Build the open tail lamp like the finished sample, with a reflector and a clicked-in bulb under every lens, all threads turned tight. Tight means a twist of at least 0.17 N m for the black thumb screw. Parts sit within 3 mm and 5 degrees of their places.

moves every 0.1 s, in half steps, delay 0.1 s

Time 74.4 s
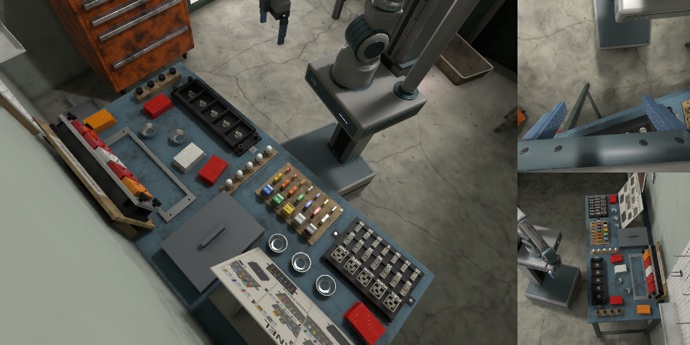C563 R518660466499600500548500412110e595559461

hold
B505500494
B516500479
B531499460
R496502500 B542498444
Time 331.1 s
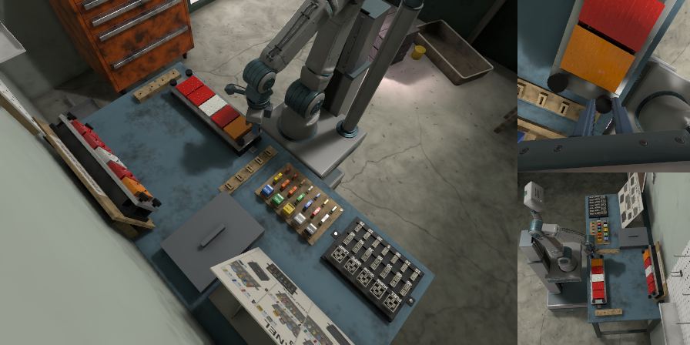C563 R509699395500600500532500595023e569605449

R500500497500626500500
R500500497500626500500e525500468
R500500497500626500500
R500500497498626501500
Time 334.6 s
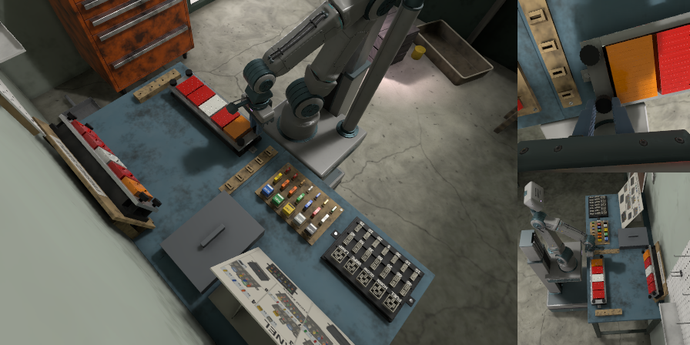C563 R509699395500600499440500580023e579606436

R500498500500452500510
R502496499500402500508
R500496500500376500500
R500498500500376500500
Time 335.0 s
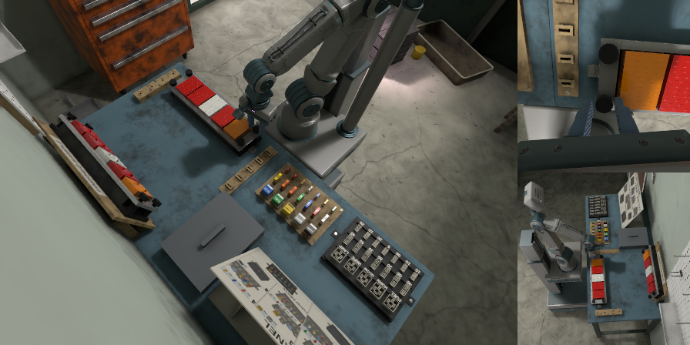C563 R509698395500600500412500547031e578605438

R500500500500376500500
R500500500500376500500
R500500500500376500500
R500500500500376500500
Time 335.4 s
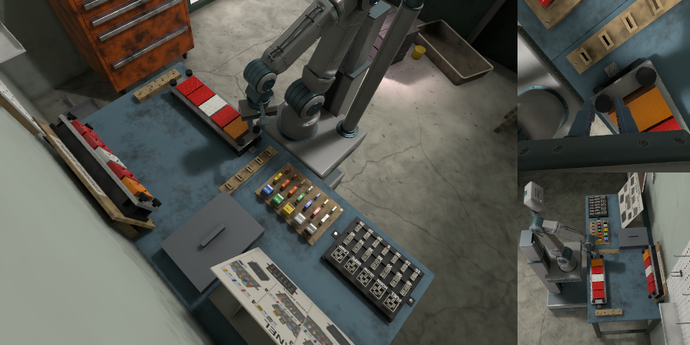C563 R509698395500600500407499462031e574605444

R498500501500376500500
R500500500500376500500
R500500500502376499500e471502530
R500500500502376499500
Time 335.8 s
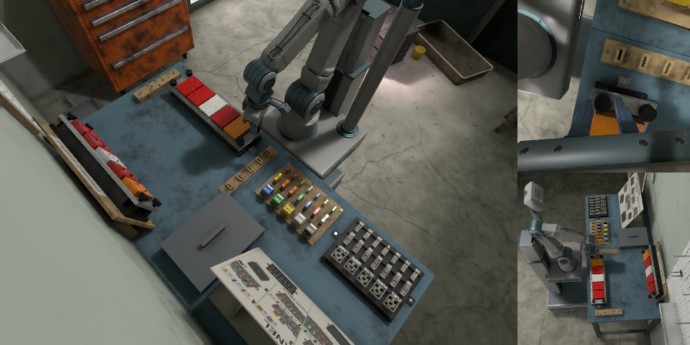C563 R509698395499600499470499405031e570605449

R498500501500376500500
R500498500500376500500
R500500500500376500500
R500500500502376499500
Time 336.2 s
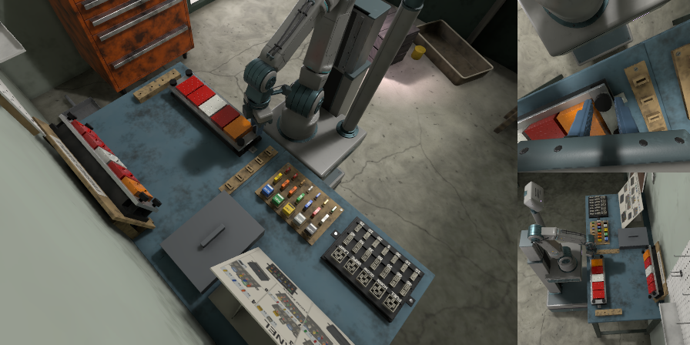C563 R509698395499600500554500416031e564606455

R500500500502376499500
R500498500500376500500e462506532
R500500500500376500500
R500500500500376500500
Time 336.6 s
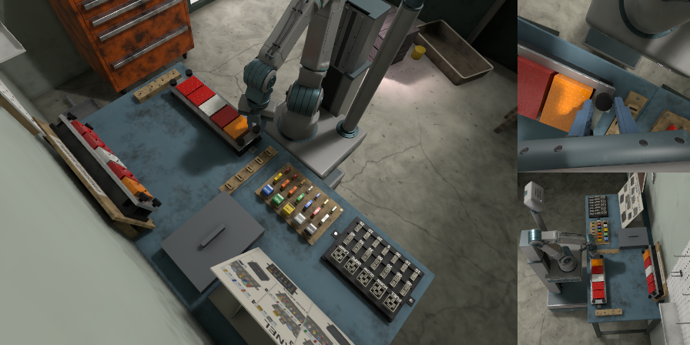C563 R509698395500600500599500488031e558607461

R500500500500376500500
R500500500500376500500
R498500501500376500500e444520537
R499500498500376500500
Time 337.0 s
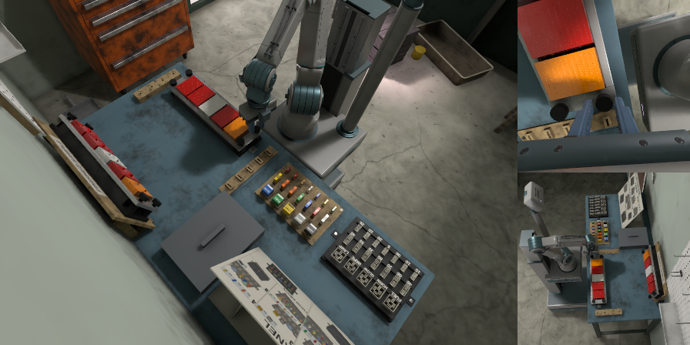C563 R509698395500600500573501569031e549609468

R500500500500376500500
R500500500500376500500e426530536
R500500500500376500500
R499500498500384500500
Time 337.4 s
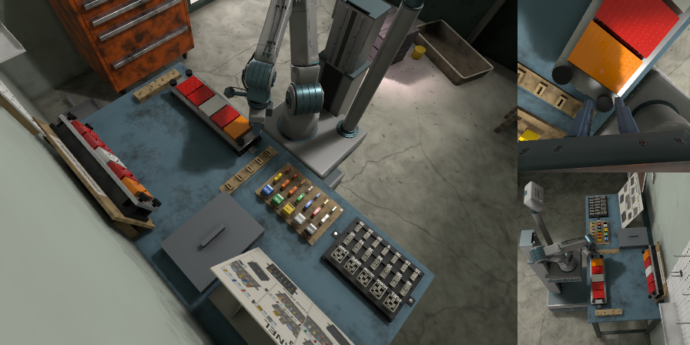C563 R509698395500600499494501600031e536614475

R500500500500424500500
hold
R500500500500496500500
hold
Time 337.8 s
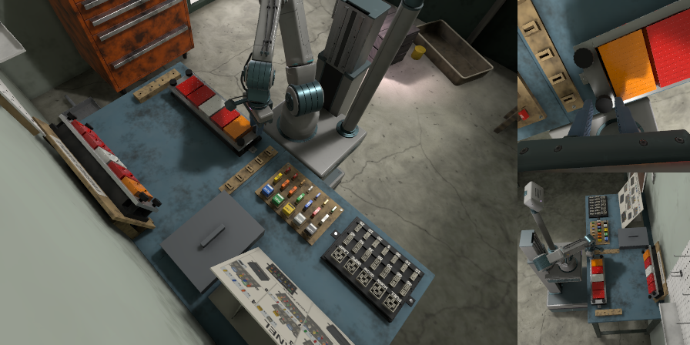C563 R509698395500600499451501587031e525620480

R500500500500508500480
R500498500500550500500e534484487
R502498499500596500500
R502498499500622500500
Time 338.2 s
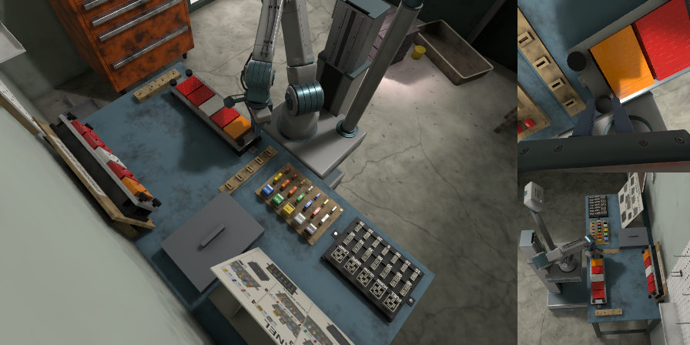C563 R509698395500600499471501596023e527618479

R502498499500626500500
R502498499500626500500e569470460
R503498497500626500500
R502498496500626500500
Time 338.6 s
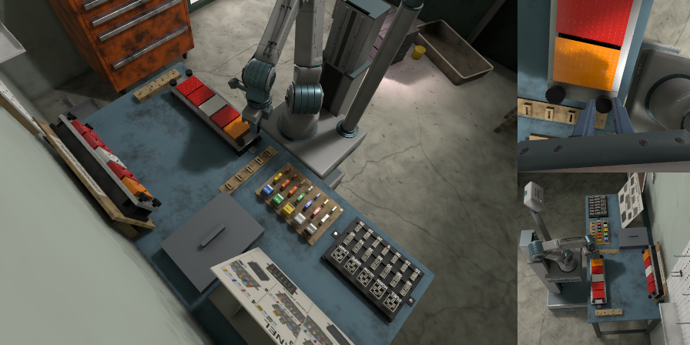C563 R509699395500600500555501583023e543611472

R502498496500626500500
R500498494500626500500
R500498494498628501500e539492469
R499498496498628501500
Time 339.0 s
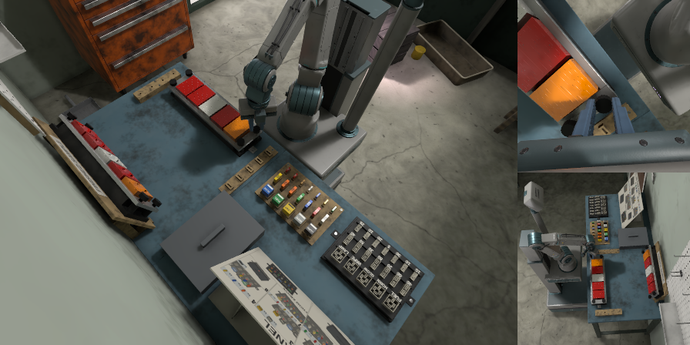C563 R509699396500600501600500510023e554607464

R499498496498626501500
R498498494498626501500
R498498494498626501500
R496498495498626504500
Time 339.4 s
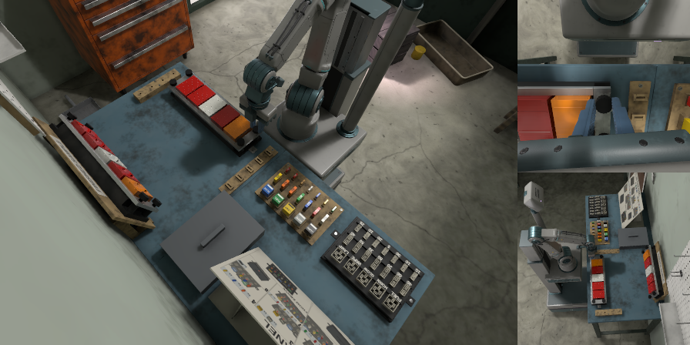C563 R509699395501600501578500437023e561606457

R496498495500628503500
R496498495500628503500
R496498498500626503500e522498479
R496498498500626503500
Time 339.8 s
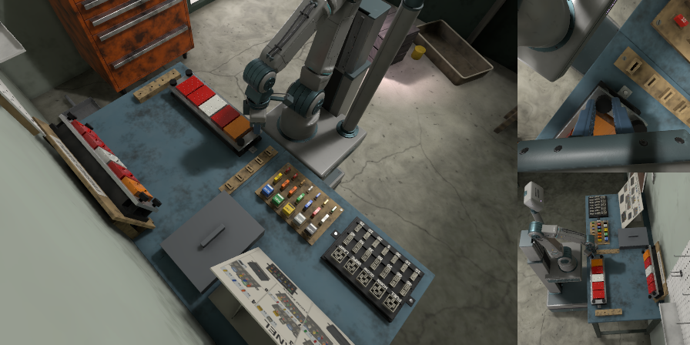C563 R509699395501600500500500400023e567605451

R496498498501626502500
R497498500501626502500
R497498500501626502500
R497498500501628502500
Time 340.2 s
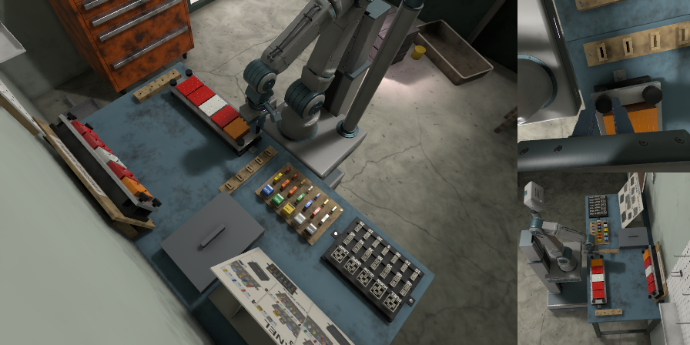C563 R509699395500600500416500445023e571605446

R498498501501628502500
R498498501501626502500
R498498501498626501500
R501498502500626503500e522506476
